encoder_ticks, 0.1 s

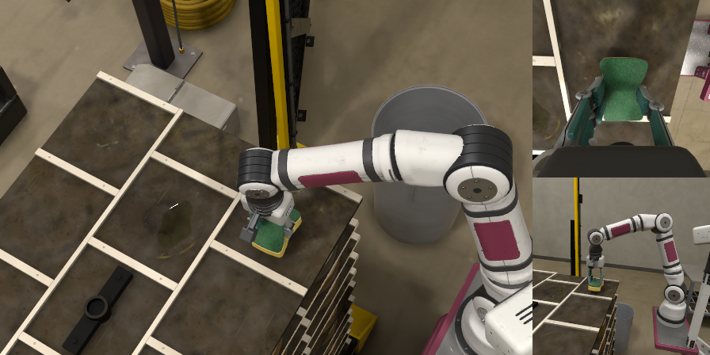R joints 18 16 40 97 -16 73 114, 710 93 1170, 0 -10 -100, -100 -3 0, 45. Torso joints 431. Camera 299 632 2621, 29 -38 -88, -86 -51 -7
2256,2233,2507,3157,1862,2874,3350,45,431

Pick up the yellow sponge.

2248,2256,2514,3096,1847,2913,3280,46,431
